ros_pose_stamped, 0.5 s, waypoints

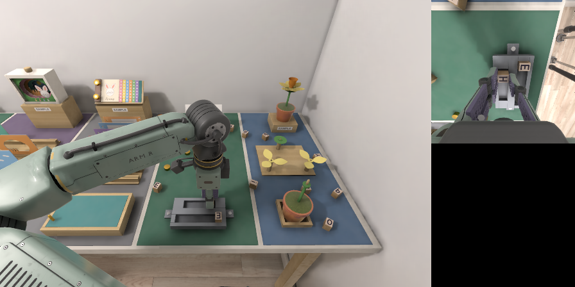R 546 65 48, 0 0 -100, -99 -13 0, 21. Base. Camera 240 11 513, 75 10 -66, 13 -99 0
pose: {position: {x: 0.5457, y: 0.0652, z: 0.0475}, orientation: {x: 0.750, y: -0.661, z: 0.000, w: 0.002}}
gripper: {position: 0.0215}
base: {forward: 0.0000, left: 0.0000, turn_left: 0.000}

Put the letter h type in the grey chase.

pose: {position: {x: 0.5462, y: 0.0613, z: 0.0394}, orientation: {x: 0.753, y: -0.658, z: 0.000, w: 0.001}}
gripper: {position: 0.0167}
base: {forward: -0.0002, left: 0.0000, turn_left: 0.000}
